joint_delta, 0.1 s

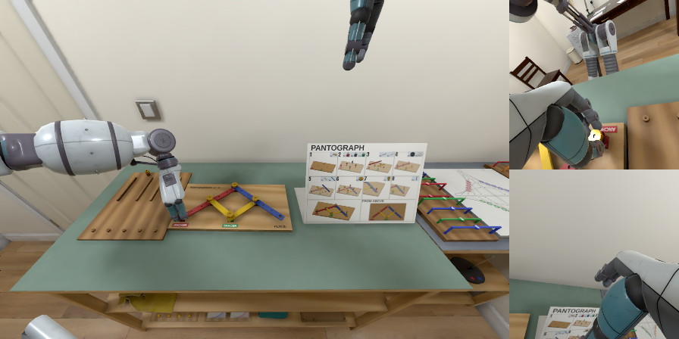R joints 137 29 -73 101 77 -105 74, 689 -14 528, 0 0 -100, 99 -11 0, 119, tips 21 -14 152, 30 130 154, 6 130 155. L joints 125 81 -116 111 122 -82 -108, 473 420 57, 2 -1 -100, 65 76 1, 15, tips 23 -42 152, 33 -79 154, 9 -75 153. Torso joints 452. Base. Camera 210 30 570, 72 27 -63, 35 -94 0

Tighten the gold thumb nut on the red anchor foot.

Rt500500500i500500500m500500500 L489466508496476440414486t499478492i498513496m499507498 B500500500
